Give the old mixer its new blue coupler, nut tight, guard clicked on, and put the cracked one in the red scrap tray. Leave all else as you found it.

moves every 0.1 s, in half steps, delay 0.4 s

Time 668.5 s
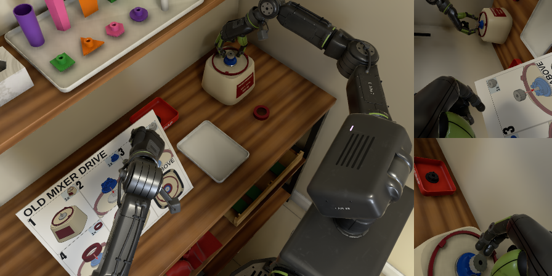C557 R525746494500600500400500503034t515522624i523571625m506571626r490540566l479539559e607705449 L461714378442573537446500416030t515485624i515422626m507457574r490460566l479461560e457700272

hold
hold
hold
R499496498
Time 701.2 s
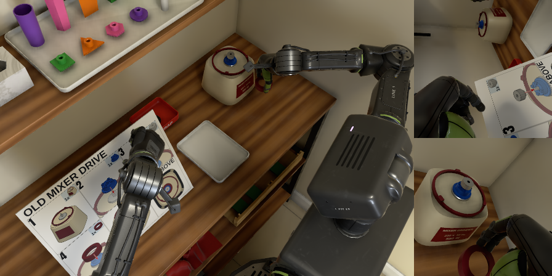C557 R550745466500600500484500599048t515514624i524576625m507577625r490542557l478542551e631703444 L461714378442573537446500416030t515485624i515422626m507457574r490460566l479461560e457699272

R432510577503482501500
R446516560503486501500
R469516536503492501500
R487508513
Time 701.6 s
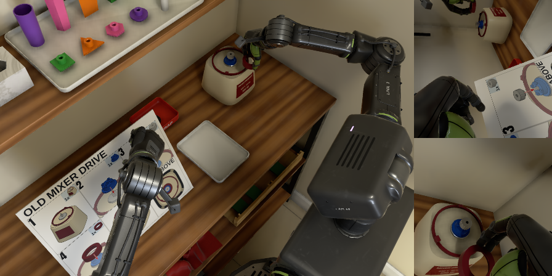C557 R538735480499600499469501595048t515514624i524576625m507577625r490542556l478542551e621700447 L461714378442573536446500416030t515485624i515422626m507457574r490460566l479461560e457699272

hold
hold
hold
hold
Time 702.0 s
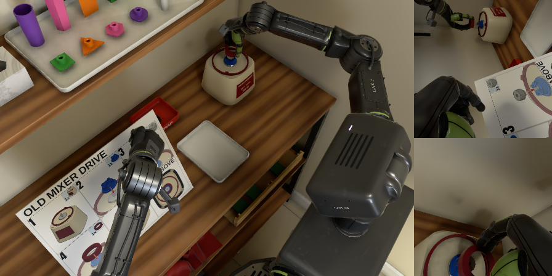C557 R525738494500600499459501591048t515514624i524576625m507577625r490542556l478542551e609700449 L461714378442573536446500416030t515485624i515422626m507457574r490460566l479461560e457699272

hold
R499500498
hold
hold
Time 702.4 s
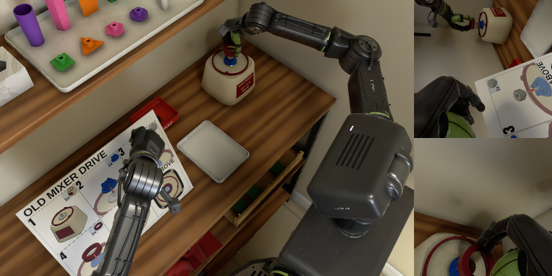C557 R525739494500600500459500591048t515514624i524576625m507577625r490542556l478542551e609701449 L461714378442573537446500416030t515485624i515422626m507457574r490460566l479461560e457699272

hold
R501508497498500501500
R499518498497500502500
R500526500
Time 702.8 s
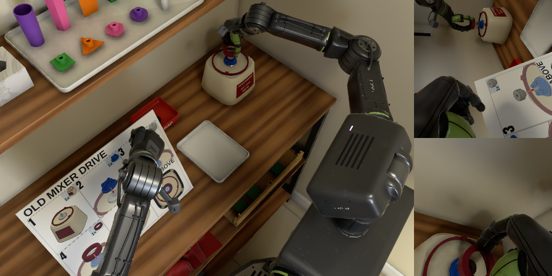C557 R525739495500600500459500591048t515514624i524576625m507577625r490542556l478542551e609701449 L461714378442573536446500416030t515485624i515422626m507457574r490460566l479461560e457699272

R499526498498500501500
R501526497
R501522497
R502518496
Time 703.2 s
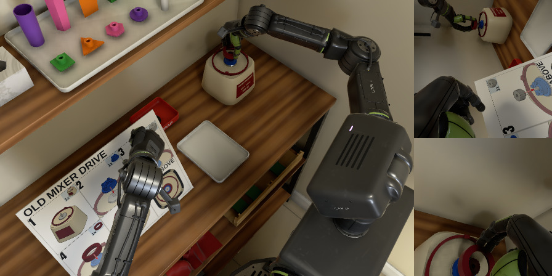C557 R525742495499600498459501591048t515514624i524576625m507577625r490542556l478542551e609702449 L461714378442573537446500416030t515485624i515422626m507457574r490460566l479461560e457699272

R502516496
R501514497e498498501
R499514498
R501510497
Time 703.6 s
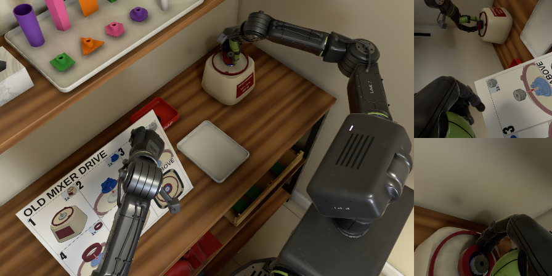C557 R525748495499600498459502591048t515514624i524576625m507577625r490542556l478542551e609704449 L461714378442573536446500416030t515485624i515422626m507457574r490460566l479461560e457699272

R501512497
R502518499
R502522499
R502526499
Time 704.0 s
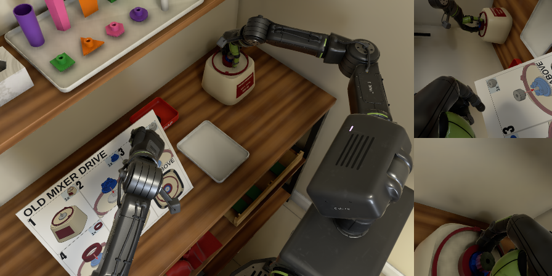C557 R525751495498600498459501591048t515514624i524576625m507577625r490542556l478542551e609704449 L461714378442573537446500416030t515485624i515422626m507457574r490460566l479461560e457699272

R502530499
R502532499
R502532499
R502528499
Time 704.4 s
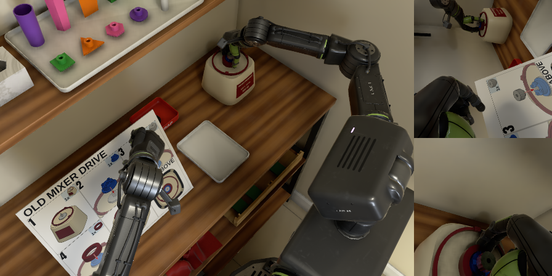C557 R525752495497600499459500591047t514514624i524576625m507577625r490542556l478542551e609705449 L461714378442573537446500416030t515485624i515422626m507457574r490460566l479461560e457699272

R502524499
R502514499
R502504499
R502496499
R501490497
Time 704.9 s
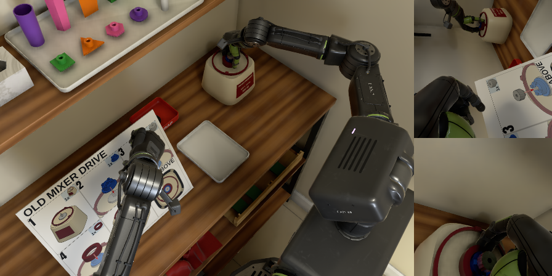C557 R525752495497600499459500591047t514513624i524575625m507576624r490542556l478542551e609705449 L461714377442573537446500416030t515485624i515422626m507457574r490460566l479461560e457700272

R501490497
hold
hold
hold
